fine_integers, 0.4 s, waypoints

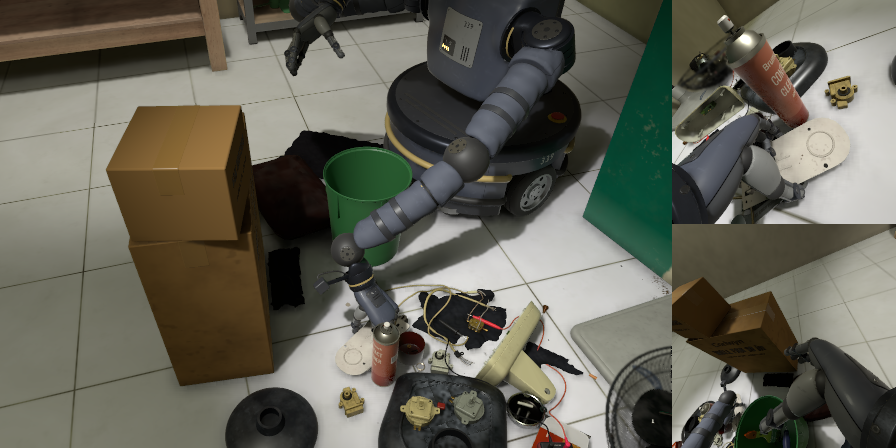R 486 -82 470, 29 77 -57, 83 -49 -25, 96, tips 15 -12 123, 21 106 124, 4 106 125, -13 107 122, -28 104 102. L 631 367 19, 11 3 -99, 25 -97 0, 54, tips 15 1 125, 15 -92 125, 6 -43 74, -10 -40 66, -22 -39 60. Camera 1091 969 1064, -39 -63 -67, -84 54 -2
48562,-8247,46997,-20925,-10146,-8813,9600,1494,-1202,12307,2112,10563,12425,394,10631,12533,-1255,10666,12164,-2812,10435,10223,63053,36679,1867,-30986,-3988,-1701,5359,1468,102,12452,1476,-9177,12513,627,-4337,7428,-976,-4025,6569,-2172,-3861,5976

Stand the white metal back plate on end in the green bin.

48557,-8245,47006,-20925,-10148,-8816,9600,1492,-1200,12307,2112,10562,12425,393,10631,12533,-1256,10665,12164,-2813,10435,10223,63055,36677,1877,-30984,-3987,-1700,3595,1569,-1510,12518,1590,-7447,12521,627,-4337,7128,-976,-4025,6270,-2052,-3883,5655
